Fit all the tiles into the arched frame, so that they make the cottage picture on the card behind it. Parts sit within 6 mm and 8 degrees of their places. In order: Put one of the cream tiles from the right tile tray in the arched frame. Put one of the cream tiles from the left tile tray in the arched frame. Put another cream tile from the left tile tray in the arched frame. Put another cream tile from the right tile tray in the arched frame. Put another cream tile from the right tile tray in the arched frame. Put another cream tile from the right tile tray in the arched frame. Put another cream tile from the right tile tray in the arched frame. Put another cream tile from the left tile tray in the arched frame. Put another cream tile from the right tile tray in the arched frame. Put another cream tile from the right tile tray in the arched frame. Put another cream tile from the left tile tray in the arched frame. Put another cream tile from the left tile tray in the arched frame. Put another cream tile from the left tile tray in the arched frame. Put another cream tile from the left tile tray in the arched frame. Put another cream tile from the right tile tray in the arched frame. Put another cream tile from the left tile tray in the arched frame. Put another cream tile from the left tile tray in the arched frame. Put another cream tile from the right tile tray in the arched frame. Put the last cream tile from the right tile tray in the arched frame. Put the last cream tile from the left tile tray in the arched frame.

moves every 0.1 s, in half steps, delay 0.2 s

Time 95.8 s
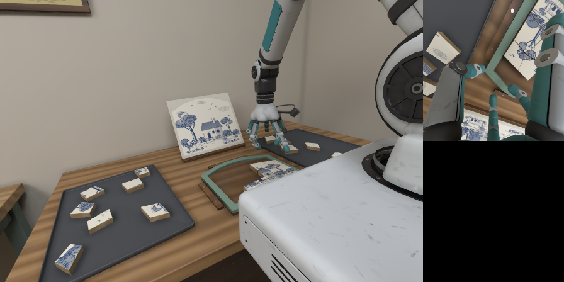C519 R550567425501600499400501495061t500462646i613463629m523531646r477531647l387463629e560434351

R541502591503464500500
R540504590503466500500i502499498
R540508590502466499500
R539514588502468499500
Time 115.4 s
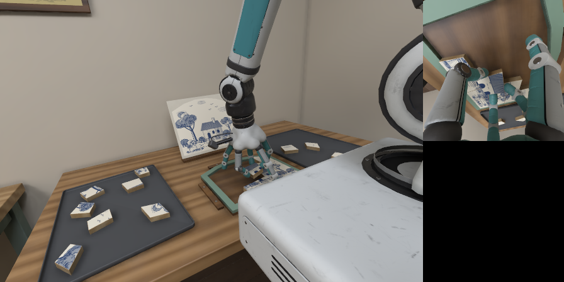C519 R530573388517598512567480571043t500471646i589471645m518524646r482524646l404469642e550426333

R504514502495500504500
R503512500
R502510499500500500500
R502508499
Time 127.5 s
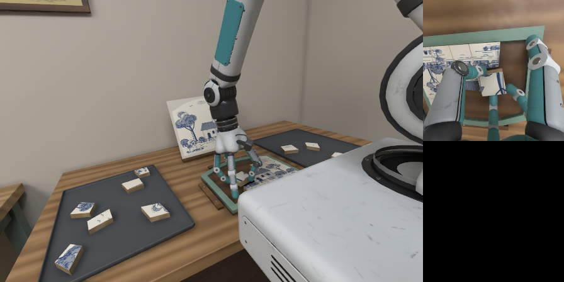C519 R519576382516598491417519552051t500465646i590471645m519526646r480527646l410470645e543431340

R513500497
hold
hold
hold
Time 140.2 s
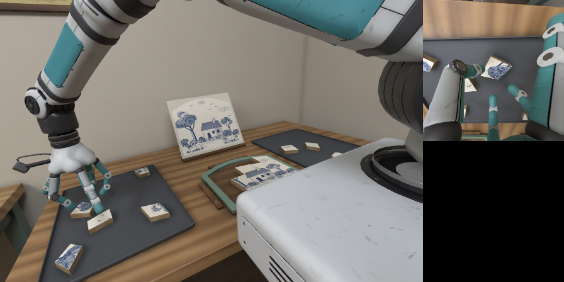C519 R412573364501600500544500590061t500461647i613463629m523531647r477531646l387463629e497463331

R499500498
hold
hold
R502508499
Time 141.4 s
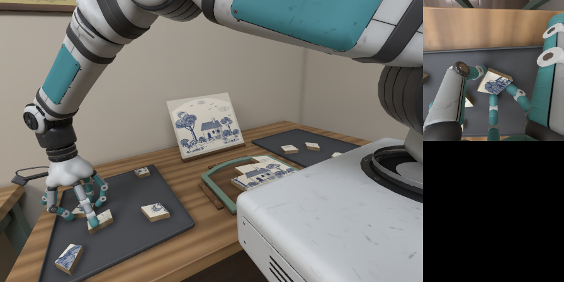C519 R410580364500600500545500589052t500467647i613463629m520527647r480529646l387463629e494468331

R503498497500502500500t500504498i499500501m498497498r501498498
Rt500507497i495501504m496494497r503496497l504501503
Ri494502505r502497498l507502506
R503496500t500507498i494502505m496494498r503497499
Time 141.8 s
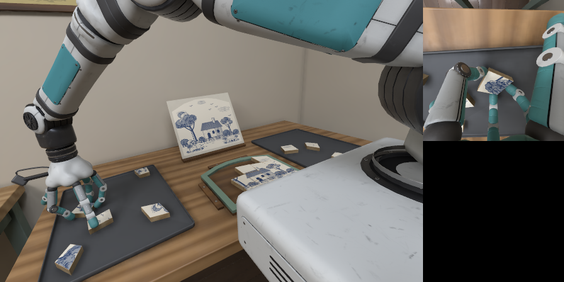C519 R410580363500600500546500589048t500469647i613463629m519527647r481526646l387463629e494468331

R503490500i494502505l506502505
R503482500i494502505l506502505
R506468500500498500500i494502504m496493498l506502505
R511456501500494500500i494502504l506502504
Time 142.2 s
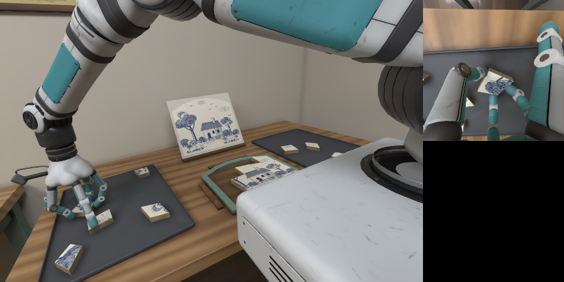C519 R410579363500600500546500589047t500470647i605466636m519527647r482526646l395466636e494468331

R528452505500486500500i494502504l503501502
R543456510500478500500i493502504l502501501
R557468514500470500500l503501502
R564480516500464500500i496502502
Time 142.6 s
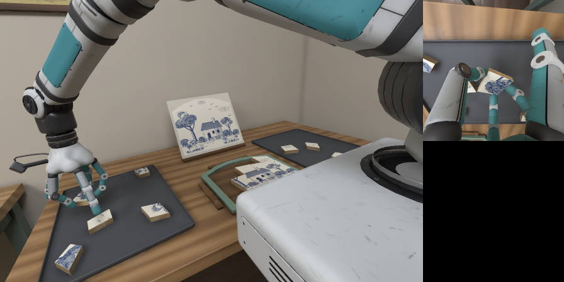C519 R414570364500600500539500592047t500470647i598468641m519526647r482526646l401468640e498462331

R568490518500464500500i496502502l503501502
R568496518500464500500
R568498518500462500500i496501502m497493497
R567498517500462500500
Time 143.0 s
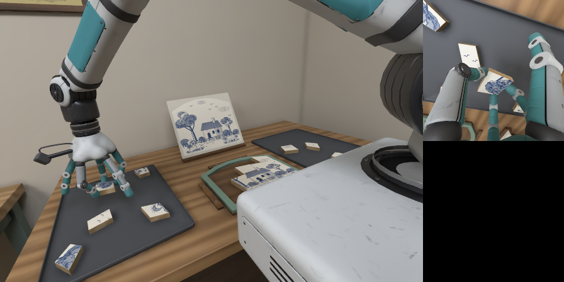C519 R427567368499600500513500599047t500470647i592470644m519526647r482526646l404469642e506451331

R567498517500464497500
R568498518500464497500
R568498518500462497500
R567496517500464497500
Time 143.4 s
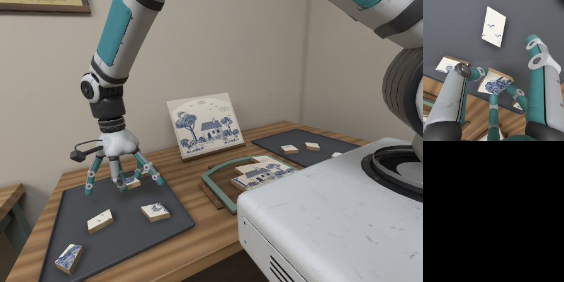C519 R442567373500600500485500599047t500470647i589471645m519526647r482526646l405469643e514445333

R564496516500464497500
R565498518500464494500
R565498518499464493500
R567498517499464493500
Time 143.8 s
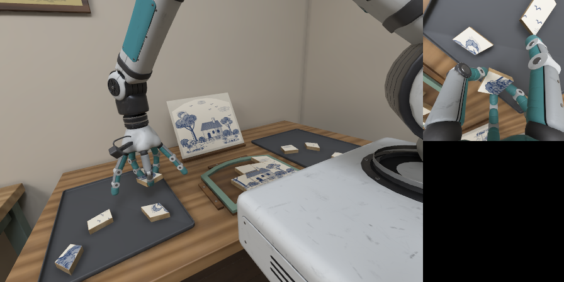C519 R456567377502600500457501590047t500470647i589471645m519526647r482526646l405469643e521439333

R567498517499464493500
R567498517498462494500
R565498518498464494500
R565498518496464493500t500507497r502498499
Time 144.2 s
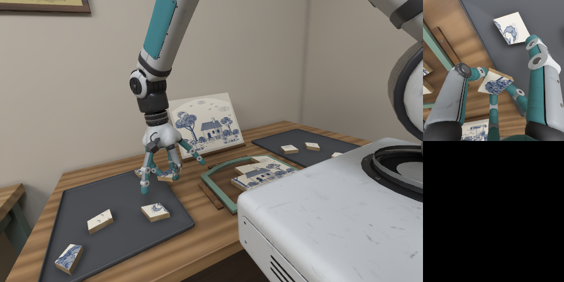C519 R472567381507600500431505572047t500470647i589471645m519526647r482526646l405469643e528435335

R565496518496464493500
R567498517496464493500
R567498517496464493500
R565498518496464493500
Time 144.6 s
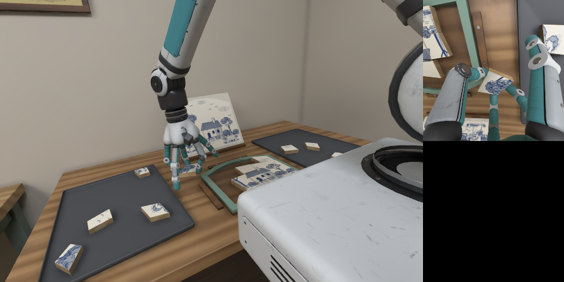C519 R485567385511599500416509554047t500470647i589471645m520526647r482526646l405469643e532434335

R567500517496464493500
R565500518495464494500
R565502518495464494500
R564508516495466494500
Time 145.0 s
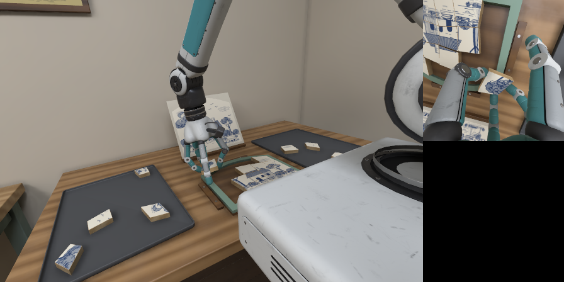C519 R499567389516599501405515528047t500470646i589471645m520526647r482526646l405469643e537432336

R556514513495470494500
R546516511496476495500
R531518505497484497500
R518518503500492497500m495492497
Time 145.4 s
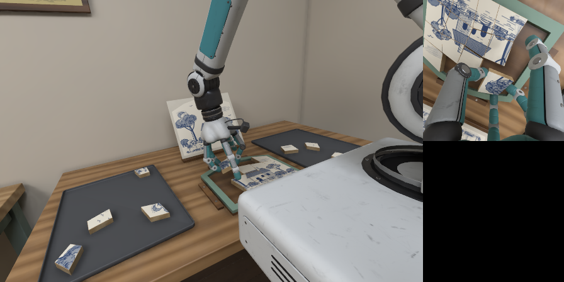C519 R512569393520598501402520503047t500470646i589471645m520526647r482526646l405469643e541431338

R507512502
R503502500
R502498499500500500500
hold
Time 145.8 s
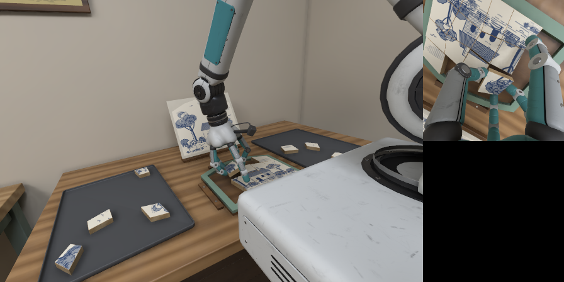C519 R515573394521598501402521497047t500470646i589471645m519526647r482526646l405469643e540433341

hold
R501502502r501498500
R501508504498502501500
R501514504
R501516502
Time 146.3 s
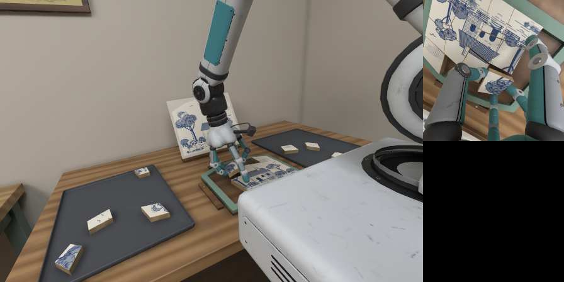C519 R515573394521598501402521497047t500470646i589471645m519526647r482526647l405469643e540433341

R503512497
R503508497
R507504496
R512500495
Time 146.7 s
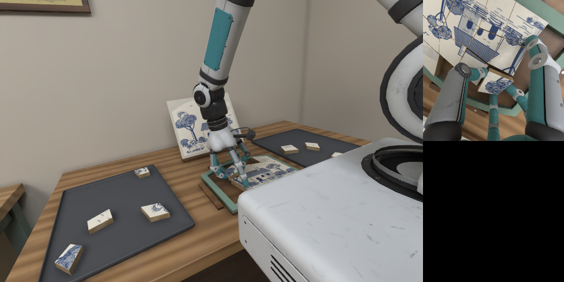C519 R515577394521598500402521498047t500470646i589471645m519526647r481526647l405469643e539435343

R510498497
hold
hold
Rt500505498m497494497r501499499
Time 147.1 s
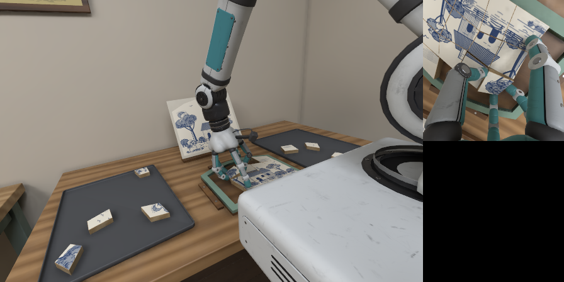C519 R516577394521598501402521498047t500470646i589471645m519526647r481526647l405469643e539434343

Rt500502499m499498499
Rt500499500m500501500r500501500
Rr499501500
Rt500499500m501501500
Rt500499500r499501500
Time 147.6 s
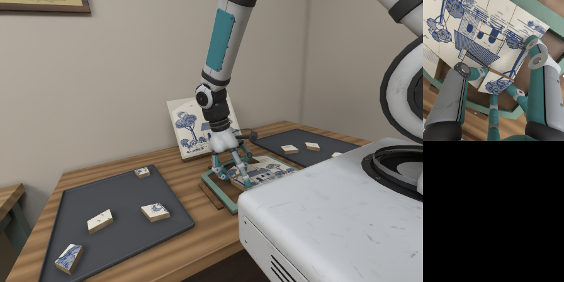C519 R516577394521598501402521498049t500469647i589471645m520528647r481527647l405469643e539434344

R503498500t500497500m502502500r498503500
R503496500t500496500i503499499l498499499
R503492500i513496493m501501500l491497493
R503486497i513496492r499500500l488496491
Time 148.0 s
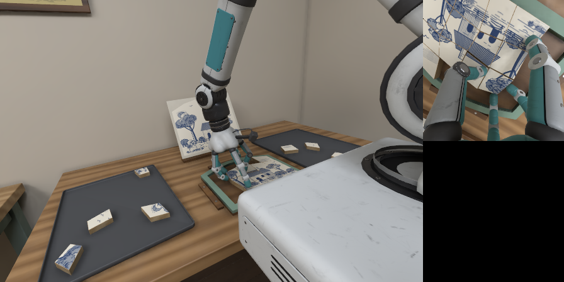C519 R516577394521598500402521498054t500466647i589471645m521529647r480529647l405469643e539434344

R503474492i512496492
R506464482500500503500t500501500i514495489m499498500r501498500l488496490
R507462459500500506500t500504499i510497492m498497499r502498499l491497492
R505468441499500508500t500501500i507498494m499499500r501499500
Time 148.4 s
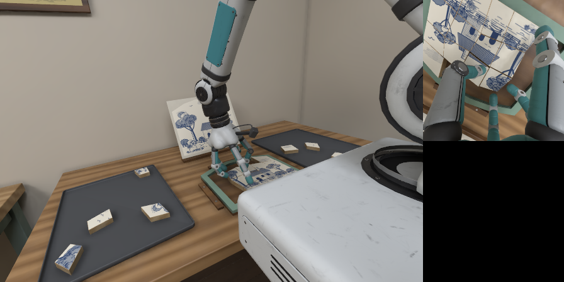C519 R516573393521598501402521498057t500464647i603466637m521530647r478529647l395466636e540433341

R484478429499498511500
R459486430499498517500
R431494456499498517500
R414498489499496517500
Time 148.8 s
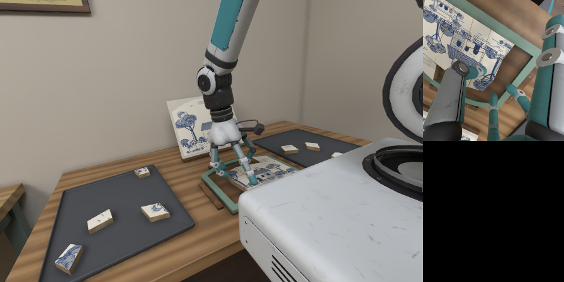C519 R514567379513599501401513497053t500466647i612464630m520528647r480528647l388463630e546426331

R406500517499496514500
R407498532499498511500
R409500538498498507500
R412500541498496504500
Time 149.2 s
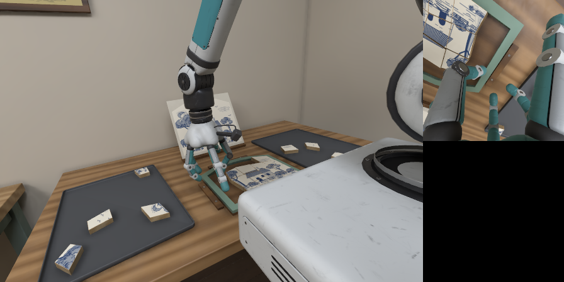C519 R494567378503600500400503495054t500465647i613464629m520528647r480528647l388463629e542427330

R413502546
R415502549501498502500
R417504550501496502500
R418506552
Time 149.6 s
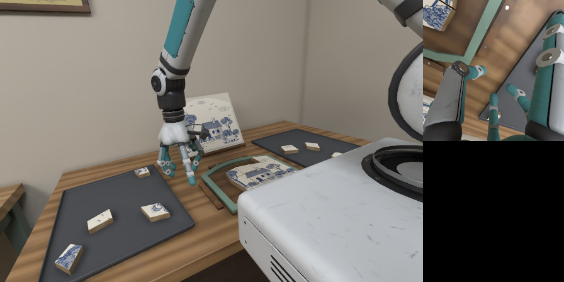C519 R474568388501600499400501493054t500465647i613464629m520528647r480528647l388463629e531435337

R419506553501498502500
R419506553501498502500
R421508552501496502500
R424510552
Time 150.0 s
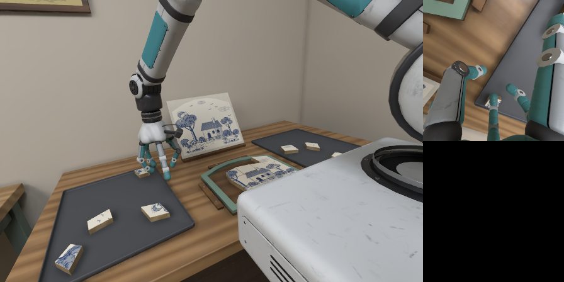C519 R455569400501600500400501491054t500465647i613464629m520528647r480528647l388463629e520446345

R434510549
R449510539501498502500
R465508524
R480506514
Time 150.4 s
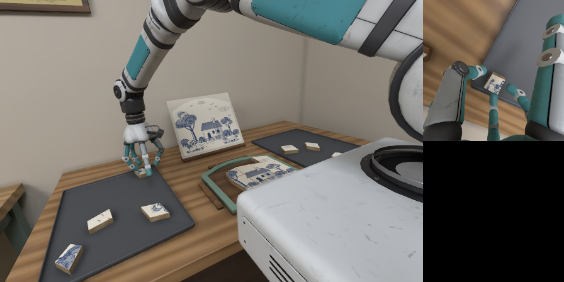C519 R439572410501600500401501489054t500465647i613464629m520528647r480528647l388463629e510462352

R492502506
hold
hold
R500508500
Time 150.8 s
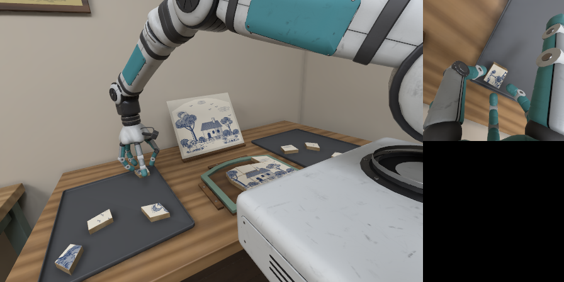C519 R434574413501600500401501488054t500465647i613464629m520528647r480528647l388463629e507469354

R496518501500500503500t500502500m499498500r501498500
R497520500t500501500m499499500r501499500
R500514500t500505499i499500501m497496499r502497499l502501502
R505512496t500501500i500500499m499499500r501499500l499500500
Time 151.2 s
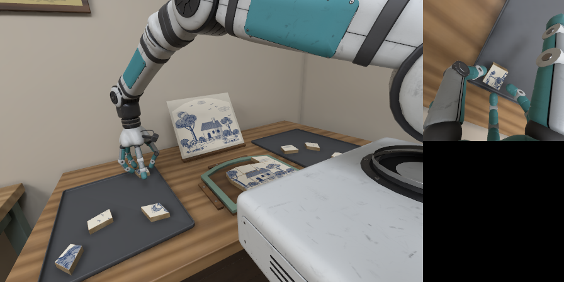C519 R434577414500600500401500488051t500467647i613464629m520527647r480527647l388463629e506472354

R506510495t500501500m499499500r501499500
R505506496t500504499i499500501m498497499r502497499l502501502
R503500500t500503500i502499498m498498500r501498500l501500500
R501498502t500504500m497496500r502497500l499500499
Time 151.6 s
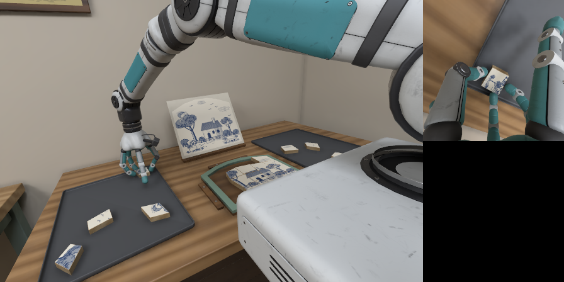C519 R434579413499600500401499488048t500468646i610464632m518526647r481526646l387463629e506472355

Rt500503501r502497501
Rt500501500m501500500r503497500
Rt500502499m499498499r501499499
Rt500506497i499500501m496495498r502497498l501500500
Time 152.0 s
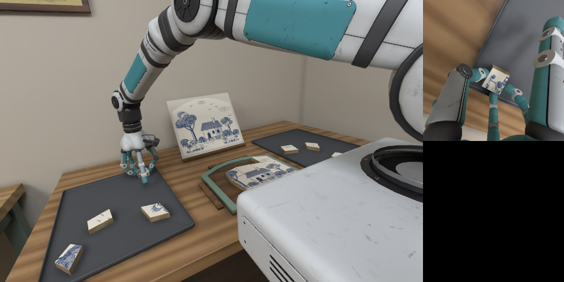C519 R434580413499600500401499488041t500472647i611464631m517523647r483523647l390464632e506473355

R503492497t500504498i496501503m496496498r501499499l504501503
R503482497t500504498i495502504r502499499l505501504
R504468499i495502504m497496498r502498499l503501502
R507456496500502500500t500505498i494502505m497495497r503498498l502501501
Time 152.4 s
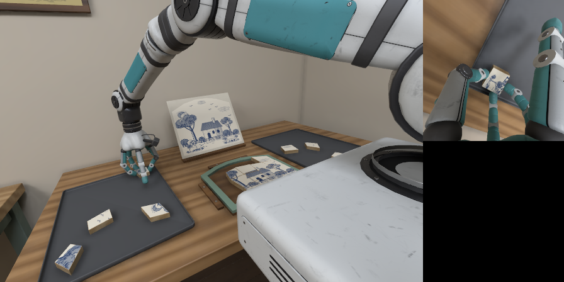C519 R434579413499600500401499488040t500473646i608465634m517523647r483522646l395466636e506472355

R518442490500508500500i494502504l501500501
R533436480500514500500i494502504
R552442466500522500500l499499499
R570456456499532498500i494502503
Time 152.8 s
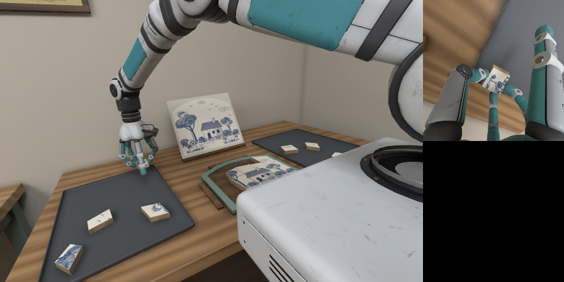C519 R436569412499600500400499492039t500473646i601467639m517523646r484522645l401468641e508466353

R577474452499536498500
R576488453500536500500i494502503l498500499
R573496453499536498500i494502503
R573498453499536498500
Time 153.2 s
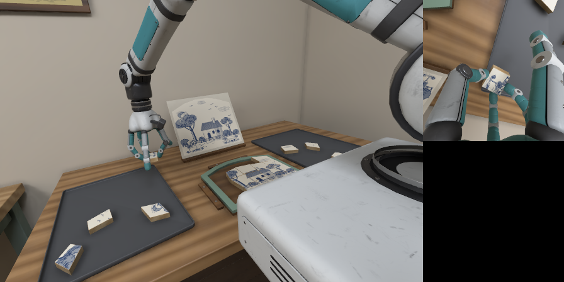C519 R451561403499600500401499516039t500473646i594469642m517523646r484522645l403468642e518449346

R573498456499536498500
R571498457500536500500
R570498459500536500500
R568496460499536498500
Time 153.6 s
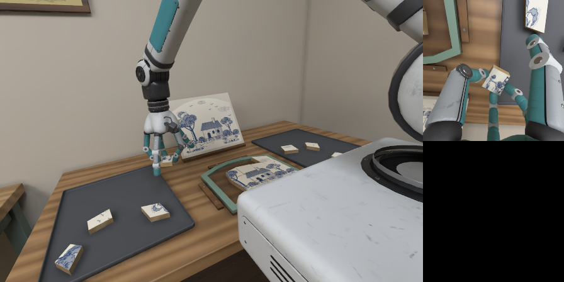C519 R467561393500600500410500543039t500473646i590471645m517523646r484522645l400468640e527438339

R567498461499536498500
R565498463500536497500
R564498464500536497500
R562498465500536497500m496496498r503499499
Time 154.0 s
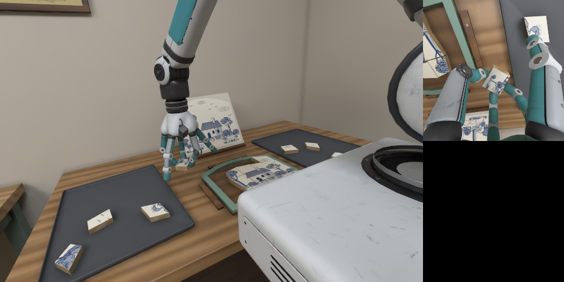C519 R481561384500600500425500566039t500473646i589471645m517523646r484522645l400468640e536431333

R561498466502536499500
R559498468502536499500
R558498469500536500500
R556500470500536500500
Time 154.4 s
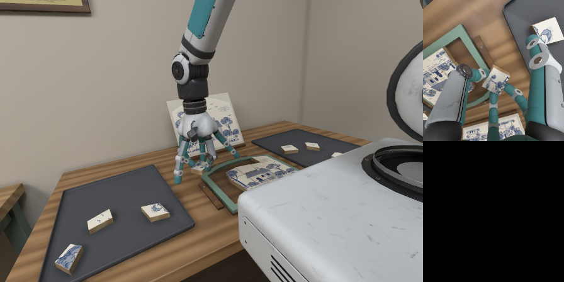C519 R494561377502600501446500584039t500473646i589471645m517523646r484522645l400468640e544426327

R558502472500536497500
R556504473500536497500
R552512474502534499500
R550524476502534499500
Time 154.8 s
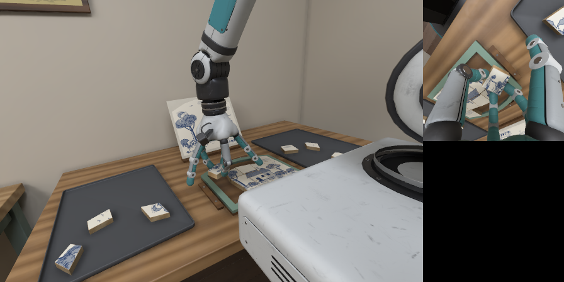C519 R507561371503600501472500596039t500473646i589471645m517523646r484523645l400468640e551423321

R543536482502530499500
R531544487500522500500
R518538493500512500500
R509526498
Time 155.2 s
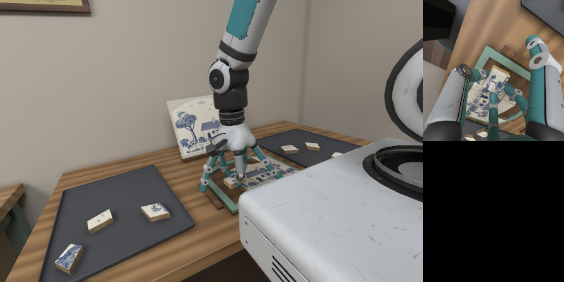C519 R516568366504600501495499600039t500473646i589471645m517523646r484523645l400468640e553422320

R504512499
hold
hold
R502498499
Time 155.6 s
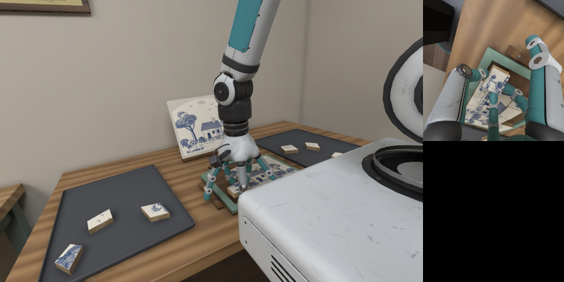C519 R518573365504600501499499600039t500473646i589471645m517523646r484523645l400468640e550423324

R502500499
R503506500500500503500
R504512502498498504500
R503512500
R503506500m495495498r503499500
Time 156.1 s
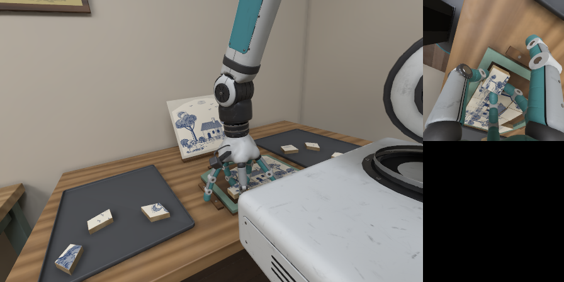C519 R518575365502600501498499600039t500473646i589471645m517523646r484523645l400468640e550424326

R506502500501500502500
R507500502500500500500
R503500500501500492500
R499502498501500483500
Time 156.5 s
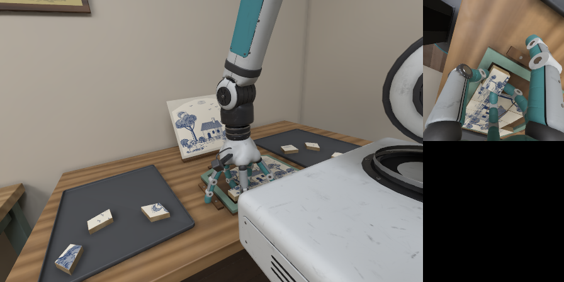C519 R518576366502600501498499600040t500474646i589471645m516523646r484523646l400468640e549424327

R496502498502500477500
R496502498502500477500
R500500497502500487500
R505500493
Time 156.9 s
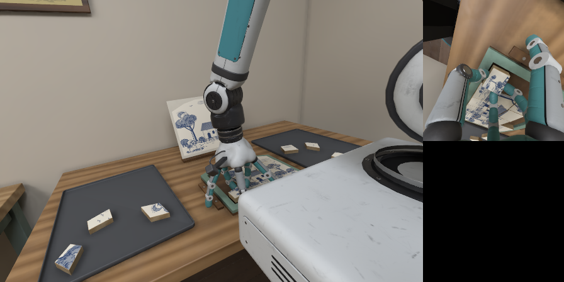C519 R518576366515599502498499600039t500474646i589471645m516523646r484523646l400468640e545426328

hold
R503498497
hold
hold
